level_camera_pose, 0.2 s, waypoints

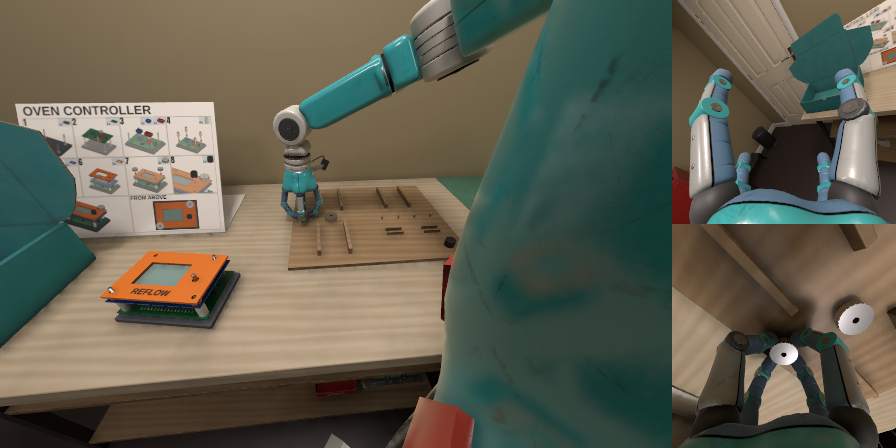R -85 320 483, 0 100 0, 10 0 -100, 24, tips 0 -19 122, 19 0 122, 0 19 123, -19 0 123. L -453 -26 -266, -60 7 80, 78 -17 60, 126, tips 0 73 123, 73 0 123, 0 -73 123, -73 0 123. Base. Head -55 36. Camera 342, 0 59 81, 100 0 0
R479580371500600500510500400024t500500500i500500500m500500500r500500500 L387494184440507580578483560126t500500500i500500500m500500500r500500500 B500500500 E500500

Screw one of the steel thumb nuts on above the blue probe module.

R479580371500600500510500400009t500507497i489500496m500489495r512500495
